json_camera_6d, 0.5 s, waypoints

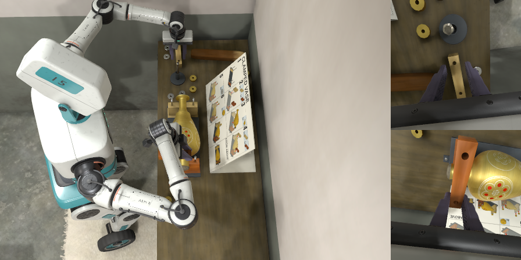R -27 94 1696, 36 37 86, -3 -91 41, 25. L -80 -345 2027, -2 41 91, -100 3 -3, 43. Base. Camera 1769, 2 -41 -91
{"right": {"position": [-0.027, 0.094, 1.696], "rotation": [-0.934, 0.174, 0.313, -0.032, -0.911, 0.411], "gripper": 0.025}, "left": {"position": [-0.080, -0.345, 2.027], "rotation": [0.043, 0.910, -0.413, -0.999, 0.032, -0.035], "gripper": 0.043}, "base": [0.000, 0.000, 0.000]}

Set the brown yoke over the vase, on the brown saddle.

{"right": {"position": [0.005, 0.092, 1.703], "rotation": [-0.934, 0.175, 0.312, -0.033, -0.911, 0.410], "gripper": 0.000}, "left": {"position": [-0.080, -0.345, 2.027], "rotation": [0.042, 0.910, -0.413, -0.999, 0.031, -0.033], "gripper": 0.043}, "base": [0.000, 0.000, 0.000]}
